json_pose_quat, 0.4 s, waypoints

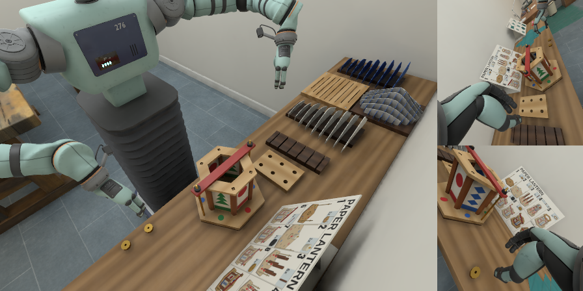R 399 -232 154, 1 1 -100, 97 26 1, 40, tips 13 13 105, 20 66 106, 6 65 105. L 457 326 292, 0 0 -100, -64 76 0, 13, tips 13 -27 104, 18 -52 106, 4 -52 105. Base. Camera 785 -234 689, -51 44 -74, 70 71 -7
{"right": {"position": [0.399, -0.232, 0.154], "rotation": [0.000, 0.610, 0.793, 0.005], "gripper": 0.040, "thumb": [0.013, 0.013, 0.105], "index": [0.020, 0.066, 0.106], "middle": [0.006, 0.065, 0.105]}, "left": {"position": [0.457, 0.326, 0.292], "rotation": [0.001, 0.343, -0.939, -0.001], "gripper": 0.013, "thumb": [0.013, -0.027, 0.104], "index": [0.018, -0.052, 0.106], "middle": [0.004, -0.052, 0.105]}, "base": [0.000, 0.000, 0.000]}

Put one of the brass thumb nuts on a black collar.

{"right": {"position": [0.399, -0.234, 0.013], "rotation": [-0.001, 0.600, 0.800, 0.001], "index": [0.020, 0.066, 0.105]}, "left": {"position": [0.458, 0.326, 0.291], "thumb": [0.013, -0.026, 0.104]}}
